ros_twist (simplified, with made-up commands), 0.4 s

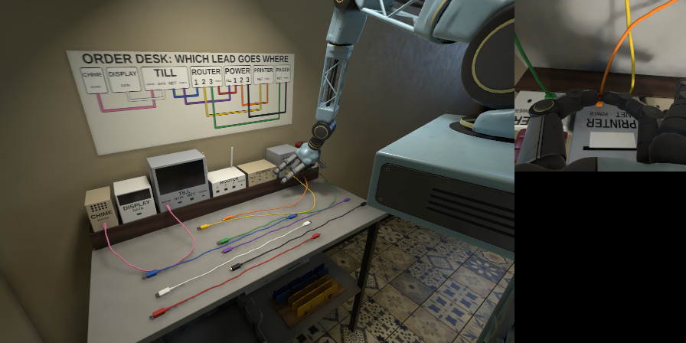R 715 -338 893, 47 -6 -88, 15 99 2, 4, tips 0 -15 157, 30 125 157, 0 13 160, -30 124 157. Base. Camera 67 530 1366, 68 -62 -40, -68 -73 -2

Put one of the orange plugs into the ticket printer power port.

twist: {linear: {x: 0.017, y: -0.004, z: -0.001}, angular: {x: 0.00, y: -0.01, z: -0.01}}
gripper: {position: 0.005}
thumb: {thumb_x: 0.000, thumb_y: 0.000, thumb_z: 0.000}
index: {index_x: 0.000, index_y: 0.000, index_z: 0.000}
middle: {middle_x: 0.000, middle_y: 0.000, middle_z: 0.000}
ring: {ring_x: 0.000, ring_y: 0.000, ring_z: 0.000}
cmd_vel: {linear: {x: 0.000, y: 0.000}, angular: {z: 0.000}}
